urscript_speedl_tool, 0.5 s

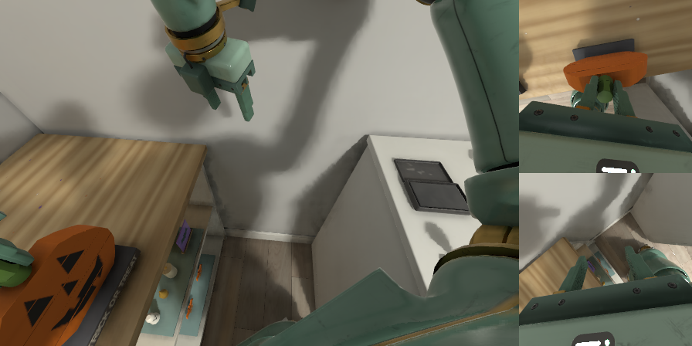R -53 210 327, 16 94 29, 87 1 -49, 64. L -315 267 64, -2 100 1, 50 0 87, 26. Base. Camera 457, 0 78 63, 100 0 0

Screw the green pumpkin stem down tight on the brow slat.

speedl(in_tool([0.000, 0.000, 0.000, 0.00, 0.00, 0.00]), a=5) # right
rq_move(107) # right
speedl(in_tool([-0.001, -0.002, 0.000, 0.00, -0.01, 1.95]), a=5) # left
rq_move(255) # left
set_base([0.000, 0.000, 0.000])
